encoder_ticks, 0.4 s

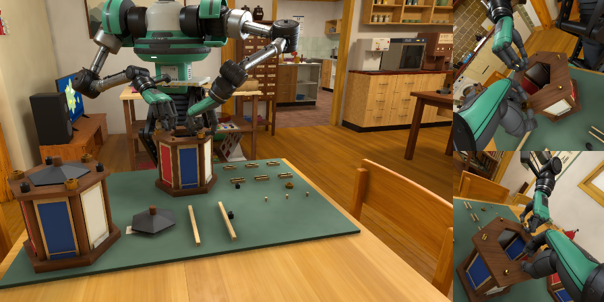R joints 30 22 -63 113 22 -54 18, 365 128 213, 15 22 -97, 55 79 26, 15, tips 15 32 124, 24 62 125, 6 62 125, -10 40 66, -21 39 60. L joints 64 68 -83 96 115 -59 -79, 408 253 197, 1 1 -100, 3 100 1, 10, tips 19 -30 106, 17 -66 107, 7 -44 67, -9 -40 60, -21 -40 54. Torso joints 371. Base. Camera 1255 513 468, -92 -20 -34, -21 98 0
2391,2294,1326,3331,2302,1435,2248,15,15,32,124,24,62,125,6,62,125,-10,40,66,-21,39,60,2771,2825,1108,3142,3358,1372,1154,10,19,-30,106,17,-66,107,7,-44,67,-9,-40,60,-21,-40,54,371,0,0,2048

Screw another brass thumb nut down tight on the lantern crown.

2384,2297,1322,3323,2298,1445,2247,29,15,18,127,24,62,126,6,62,125,-10,41,66,-21,39,60,2847,2629,1064,2955,3331,1012,713,0,18,-39,102,19,-59,103,7,-44,63,-10,-41,57,-21,-41,51,371,0,0,2048
